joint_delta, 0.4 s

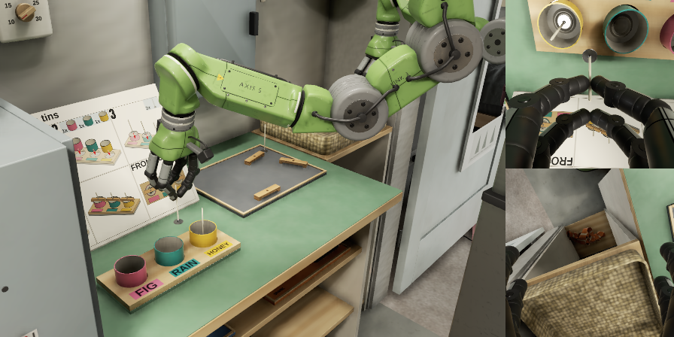R joints -8 -40 92 57 126 140 55, 426 -151 209, 0 0 -100, 20 98 0, 126, tips 18 -74 147, 18 74 147, -18 74 147, -18 -74 147. L joints 55 -17 56 69 51 -122 -88, 358 522 142, 21 4 -98, -21 98 0, 0, tips 18 8 146, 18 -8 147, -18 -6 146, -18 8 147. Torso joints 810. Base. Camera -443 909 624, 72 -53 -45, -59 -81 1

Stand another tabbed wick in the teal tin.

L571550429469469564387499t500499499i500502499m500502499r500498499
